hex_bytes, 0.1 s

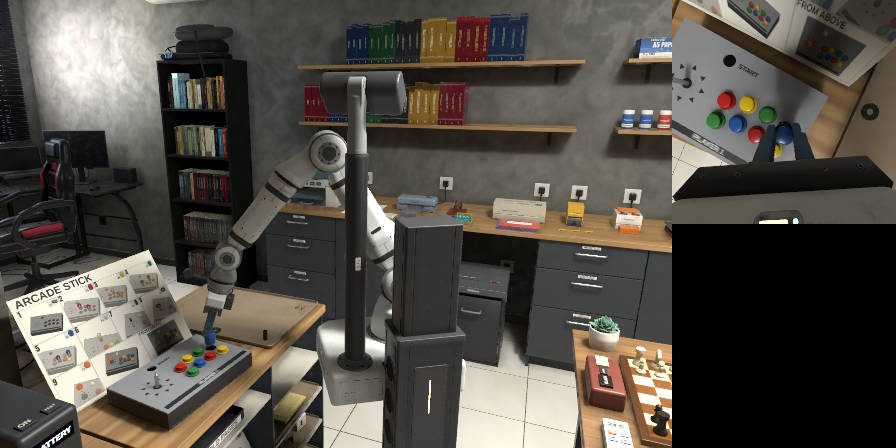R -349 629 1203, -30 95 -3, -11 0 99, 22. Base. Camera 1533, 0 27 96, 100 0 0

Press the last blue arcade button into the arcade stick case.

800800800800800800FED800800800
